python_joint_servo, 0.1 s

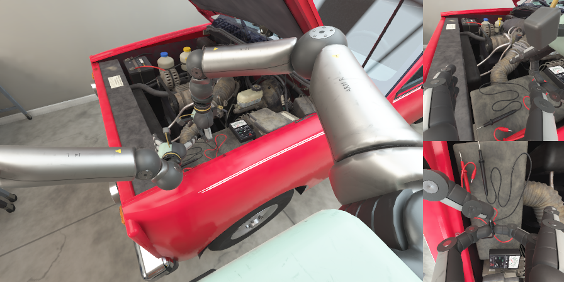R joints 103 32 -113 86 -73 12 140, 594 -215 1113, 1 1 -100, 100 6 1, 3, tips 0 -13 128, 23 91 139, 0 8 130, -23 91 139. L joints 90 9 -117 106 -29 -70 -127, 604 -103 1138, 87 -29 -40, -31 -95 0, 126, tips 0 76 145, 23 -74 147, 0 -74 147, -23 -74 147. Torso joints 921. Base. Head -25 48. Camera 128 -35 1646, 60 -28 -74, -42 -91 0
right.servo_j([1.793, 0.562, -1.978, 1.499, -1.282, 0.206, 2.439])
right.gripper.move(0.003)
right.move_thumb(0.000, -0.013, 0.128)
right.move_index(0.023, 0.091, 0.139)
right.move_middle(0.000, 0.008, 0.130)
right.move_ring(-0.023, 0.091, 0.139)
left.servo_j([1.579, 0.149, -2.049, 1.853, -0.506, -1.216, -2.225])
left.gripper.move(0.126)
left.move_thumb(0.000, 0.076, 0.145)
left.move_index(0.023, -0.074, 0.147)
left.move_middle(0.000, -0.074, 0.147)
left.move_ring(-0.023, -0.074, 0.147)
torso.move(0.921)
base.move(0.000, 0.000, 0.000)
head.move(-0.437, 0.836)

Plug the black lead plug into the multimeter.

right.gripper.move(0.000)
right.move_thumb(0.000, -0.010, 0.128)
right.move_index(0.023, 0.092, 0.138)
right.move_middle(0.000, 0.004, 0.128)
right.move_ring(-0.023, 0.092, 0.138)
left.servo_j([1.562, 0.125, -2.030, 1.822, -0.522, -1.214, -2.227])
